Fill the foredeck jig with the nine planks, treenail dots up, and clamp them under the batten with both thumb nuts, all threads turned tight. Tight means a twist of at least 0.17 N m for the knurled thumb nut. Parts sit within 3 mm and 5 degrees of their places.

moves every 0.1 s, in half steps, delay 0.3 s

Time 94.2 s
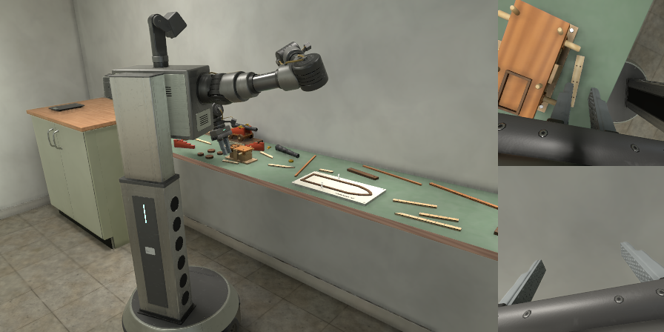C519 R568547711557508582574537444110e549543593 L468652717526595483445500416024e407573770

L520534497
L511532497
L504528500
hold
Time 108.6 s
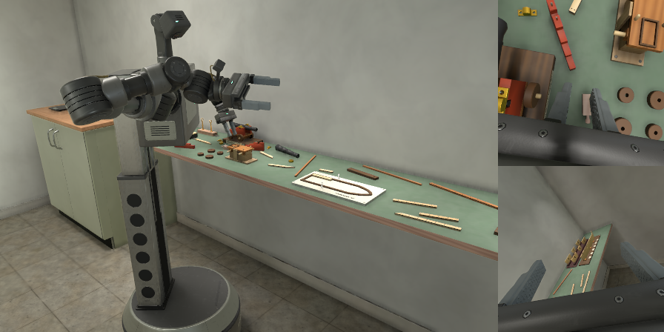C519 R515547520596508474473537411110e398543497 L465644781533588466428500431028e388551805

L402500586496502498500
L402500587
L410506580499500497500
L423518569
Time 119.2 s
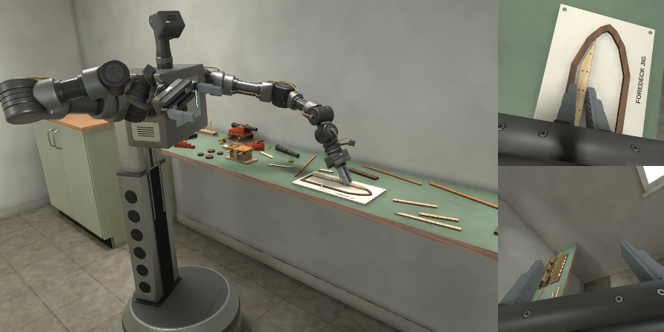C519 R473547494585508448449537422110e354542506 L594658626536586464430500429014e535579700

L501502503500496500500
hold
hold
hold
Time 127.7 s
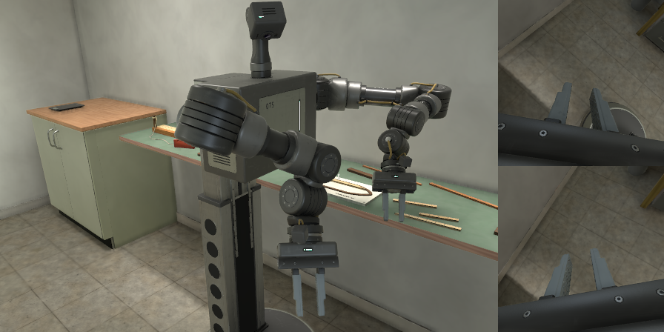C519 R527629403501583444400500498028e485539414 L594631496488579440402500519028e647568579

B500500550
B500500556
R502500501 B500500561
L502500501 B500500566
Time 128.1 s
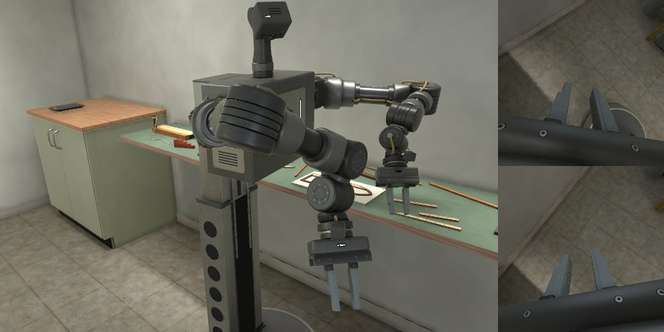C519 R549629408509583445401500484028e504539413 L602631509497579438400500505028e644568597

B500500571
B500500576
R501498503 B500500579
L499498502 B500500582
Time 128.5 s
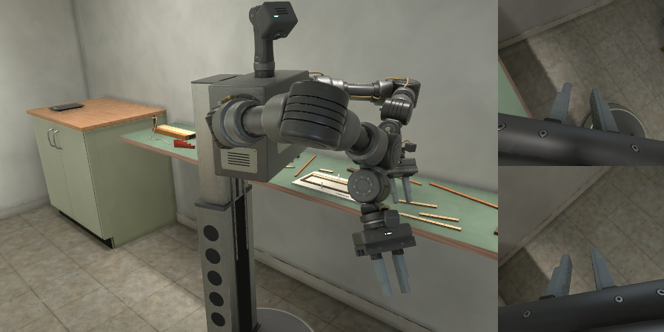C519 R575630419518583447405500468028e533539417 L611632528507579439401500489028e635568624

B500500584
L499500502 B500500586
L499500502 B500500587
B500500588
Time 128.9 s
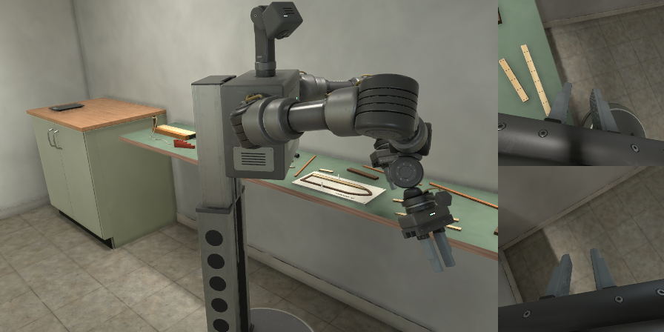C519 R611629445531583453417500444028e566539430 L616631559523579443407500463028e617568655

B500500588
B500500588
B500500585
B500500584
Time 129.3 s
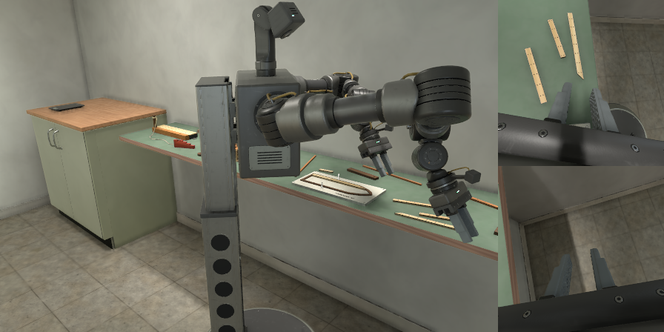C519 R635629473541583462432500427028e598539451 L615632586535579450418500443028e590568682

B500500582
B500500577
B500500573
B500500570
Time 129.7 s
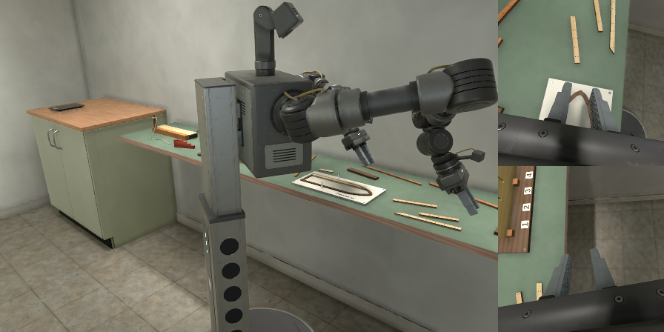C519 R654629513550583474454500411028e623539479 L605631616548579461436500423028e559568701

B500500566
B500500560
B500500554
R499500497 L501500498 B500500548
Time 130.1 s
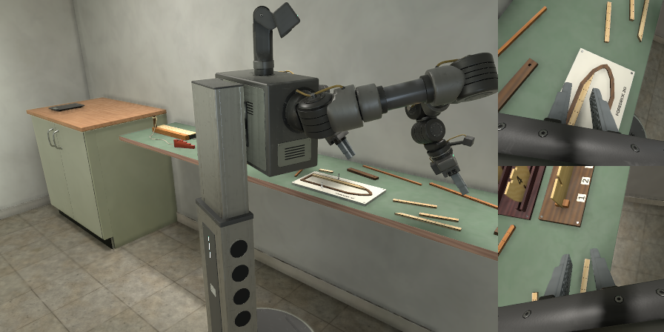C519 R661629541553583483470500405028e638539506 L594631634554579470451500413028e530568710

B500500541
R500500496 B500500534
B500500528
L501500498 B500500521
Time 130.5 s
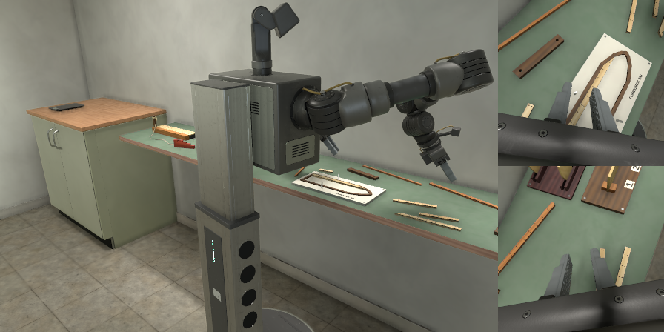C519 R663629567555583492485500401028e645539527 L582632648558579479465500406028e509568713

B500500514
R501500498 L502500496
hold
hold
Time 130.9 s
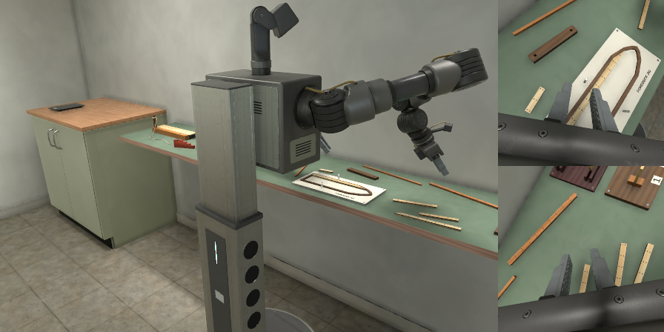C519 R662629576556583495491500400028e647539536 L577632652559579482470500404028e499568714

L500498500
hold
hold
hold
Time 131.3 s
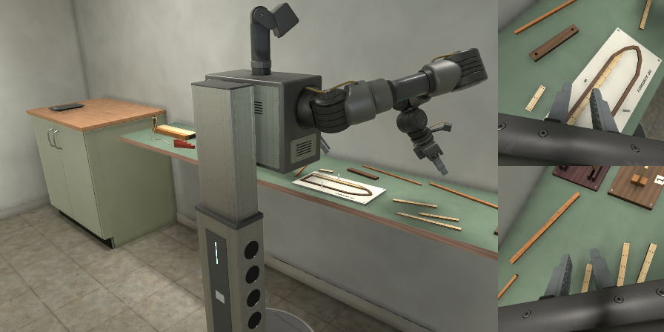C519 R663629575556583495491500400028e647539536 L578632652559579482470500404028e499568714

hold
R493514480501512503500e496494511 L480506519500502500500
R483530456501524503500e494484519 L457512540500504500500
R471550429502540505500e496494520 L430518564498506499500
R464560416502548505500e504518509 L416520577499508497500
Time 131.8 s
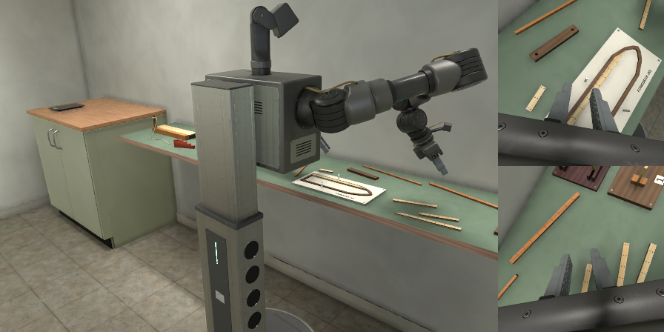C519 R662629575556583495490500400028e647538536 L577631652559579482470500405028e498568714

R467568420502546505500 L409524587499510497500
R475570438502534505500 L409524587500510500500
R485566462501520503500 L409524587500510500500
R494556483499510502500 L410524585498510499500
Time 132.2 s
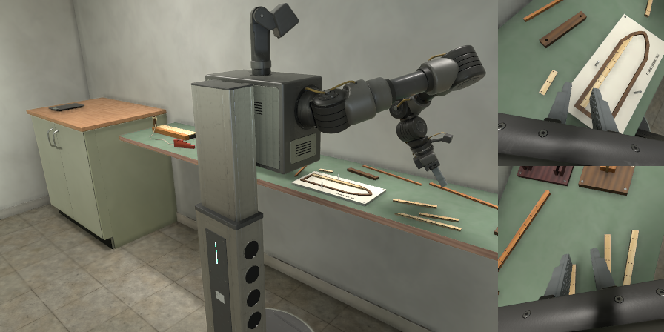C519 R656641560549585480461500408028e647541539 L562636667559578479465500406028e472572719

R497534494 L409526587498510499500
L411526586498508499500
R500502500 L424532572500506500500
L440540554500506500500e450496484
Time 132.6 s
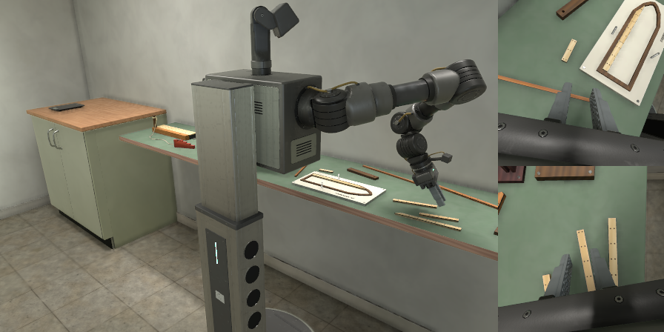C519 R655652555545586475452500412028e649550540 L546640681557578475460500409028e445572716

L466548532e477502492
L484548516
L495534504
L499516502
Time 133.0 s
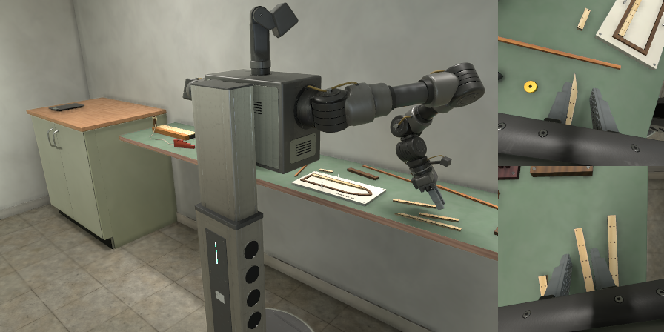C519 R654652554545586475452500412028e649550539 L531648695557577471455500411028e434572712

L500502500
hold
hold
hold
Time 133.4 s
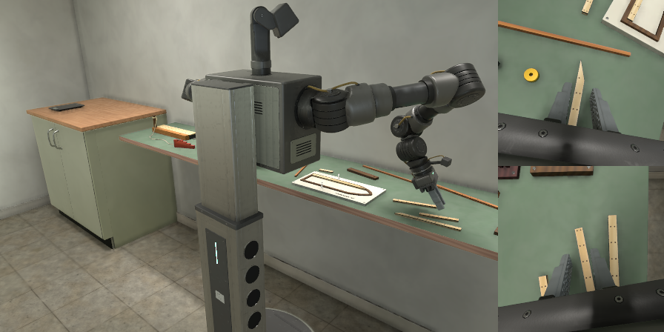C519 R655652555545586475452500412028e649550539 L531652696556577471455500411028e434573712

R500520500
R499540497503500499500
R499548497
R501536498
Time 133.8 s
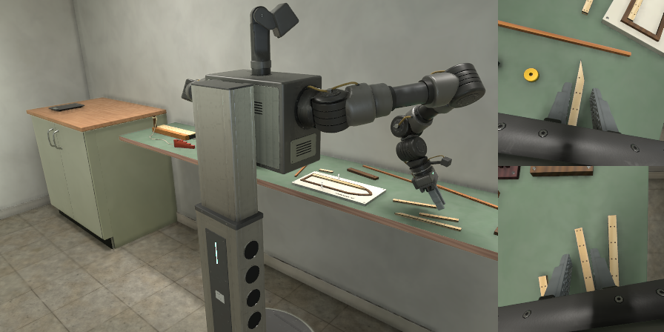C519 R655653555545586475452500412028e649551540 L531652696556577472455500411028e434573712

R500520500
hold
hold
hold
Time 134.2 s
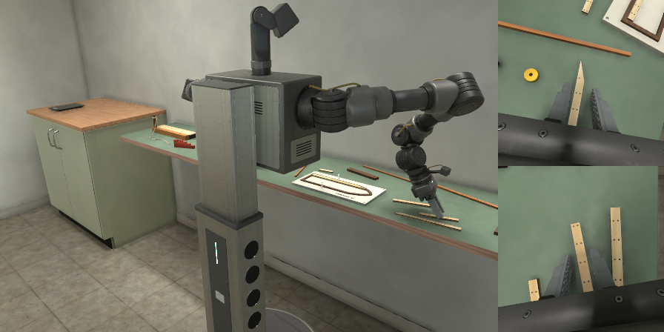C519 R655661554546586476452501412028e649557540 L531652696556578472455500411028e434573712

hold
R500500500500500500482
hold
hold
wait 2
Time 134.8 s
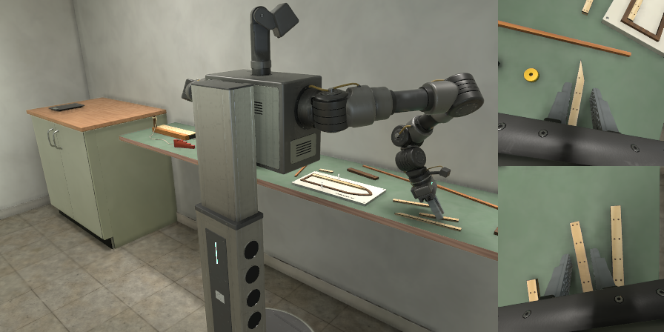C519 R654661554546586476452501412020e649557540 L531652696556578472455500411028e434573713

hold
R500486500e499482502
R500462500
R497430505500496500500
R492408514499490502500
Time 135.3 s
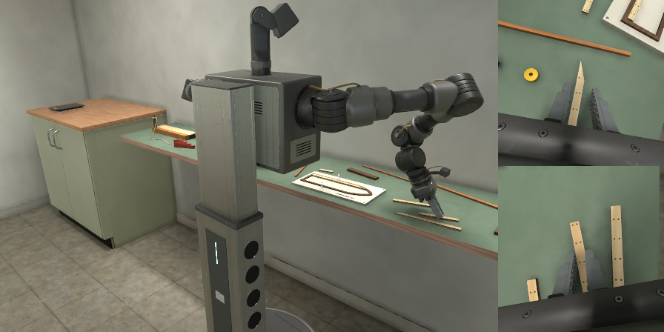C519 R654660554546586476452501412014e649556540 L531652696556578472455500411028e434573712

R480414537499472502500
R464448565498452499500
R452482588498434499500e486488567
R446498598500428500500e486500570
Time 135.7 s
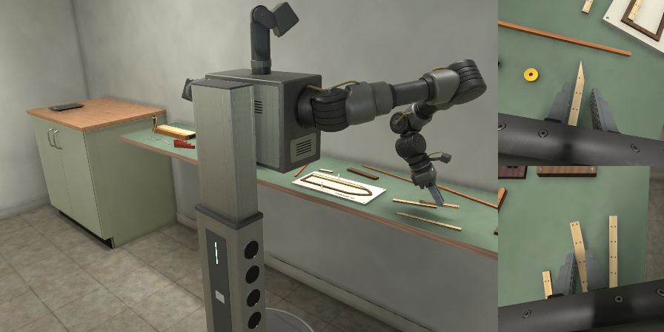C519 R652644559547586482464500407014e648544538 L531652696556578472455500411028e434573713

R443500599500426500500e489506558
R441500598502426501500e492508544
R439502594502428501500e494514531
R438500591502428501500
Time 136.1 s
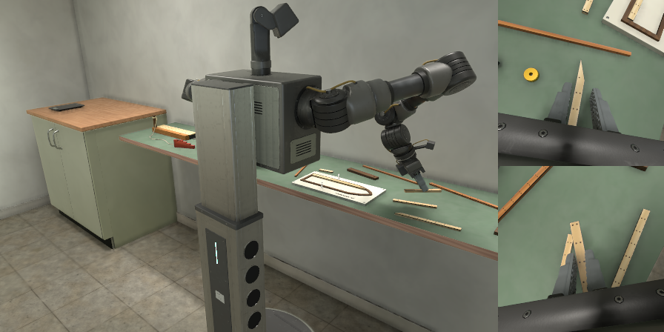C519 R643643575551586502505500400014e645543551 L531652696556577471455500411028e434573712

R435500590500428500500
R431500588500428500500
R425500582502428501500
R422500578502428501500
